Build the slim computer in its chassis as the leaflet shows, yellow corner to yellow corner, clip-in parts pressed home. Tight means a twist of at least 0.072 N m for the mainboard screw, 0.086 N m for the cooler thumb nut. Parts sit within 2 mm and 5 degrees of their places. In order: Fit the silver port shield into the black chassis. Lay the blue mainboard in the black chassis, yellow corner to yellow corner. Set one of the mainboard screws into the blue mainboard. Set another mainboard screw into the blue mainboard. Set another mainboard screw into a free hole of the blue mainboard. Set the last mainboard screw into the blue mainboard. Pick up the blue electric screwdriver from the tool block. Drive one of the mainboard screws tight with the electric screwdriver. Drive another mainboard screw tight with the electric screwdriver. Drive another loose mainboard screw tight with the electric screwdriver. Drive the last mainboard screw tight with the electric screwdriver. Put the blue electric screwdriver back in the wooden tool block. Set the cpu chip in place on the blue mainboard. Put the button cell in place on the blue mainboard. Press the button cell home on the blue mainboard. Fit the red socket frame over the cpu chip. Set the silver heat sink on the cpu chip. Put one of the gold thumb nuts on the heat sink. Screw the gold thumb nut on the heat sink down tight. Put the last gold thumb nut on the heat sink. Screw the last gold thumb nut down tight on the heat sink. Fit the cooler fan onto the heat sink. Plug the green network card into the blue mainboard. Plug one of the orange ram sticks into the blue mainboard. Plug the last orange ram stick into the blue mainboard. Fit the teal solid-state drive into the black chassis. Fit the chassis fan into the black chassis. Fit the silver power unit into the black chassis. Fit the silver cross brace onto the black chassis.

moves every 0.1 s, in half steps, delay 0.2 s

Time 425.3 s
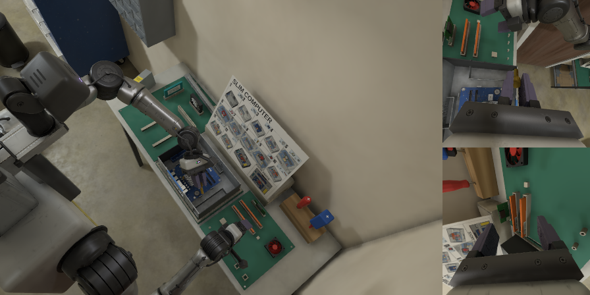C563 R542790306561569540448572455072e455777235 L499762340525564427417476450014e419703407

R548518479531554542500
R548518479531556539500e523508578
R548520476528558539500e527504580
R547520478526558539500
R547518478524560537500
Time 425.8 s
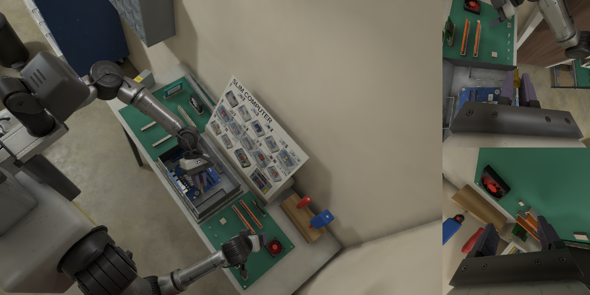C563 R555795300551579535415551510072e459781253 L499762340525564427417476450014e419703407

R548518476523560536500
R547520478522562537500
R541516480518556532500
R532512485513544524500
R521508490507528515500
